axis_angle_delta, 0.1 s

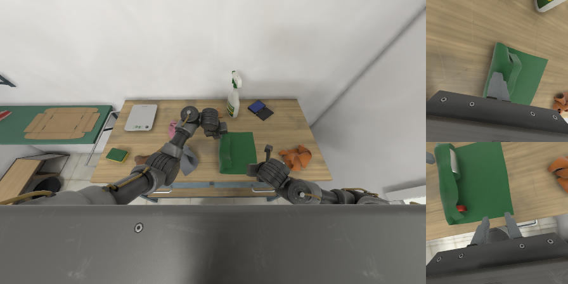R 354 -192 949, 42 0 -91, 1 -100 0, 34. L 552 -40 918, 21 -26 -94, 1 -96 27, 0. Base. Head 0 59. Camera 118 0 1575, 52 0 -86, 0 -100 0

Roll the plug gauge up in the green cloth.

left position: 0.0 -0.7 0.0; rotation: -0.87 -0.41 0.27 0.1
base: 0.0 0.0 0.0
